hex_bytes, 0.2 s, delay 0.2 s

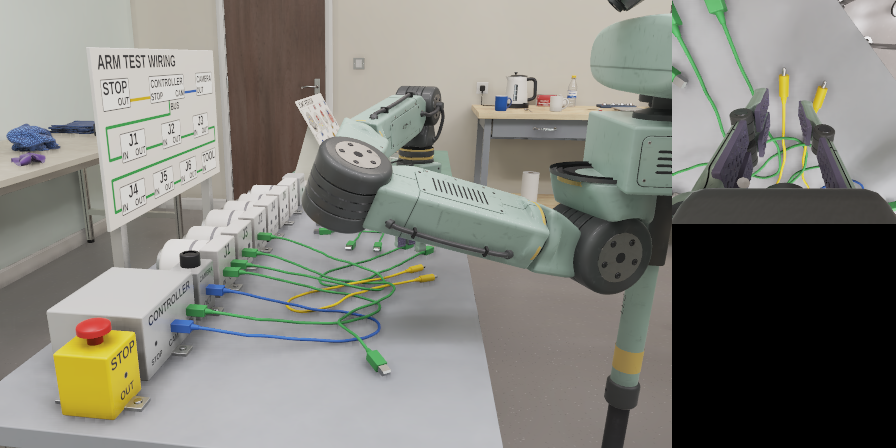R 144 329 1029, 0 100 0, 55 0 -84, 30. Base. Camera 398, 0 28 96, 100 0 0

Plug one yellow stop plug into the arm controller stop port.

8007FE8FA800800800BFD800800800
